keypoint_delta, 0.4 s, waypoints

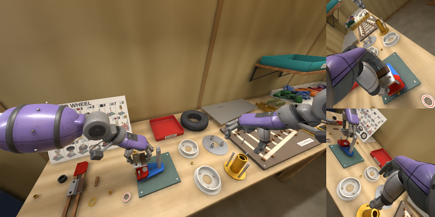R 276 306 257, 0 100 1, -68 0 73, 74, tips 15 2 124, 24 91 125, 6 91 125, -10 40 66. L -96 415 261, -2 100 -1, -96 -2 -29, 47, tips 15 -15 125, 24 -77 126, 6 -77 126, -11 -42 56. Base. Head 1 33. Camera 1374, 0 54 84, 100 0 0

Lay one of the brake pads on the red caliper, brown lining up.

R500499500503501496497501503t500500500m500500500r500500500 L501531501520501504491498497t501481497i499510498m500509498r500500500 B500500500 E501499
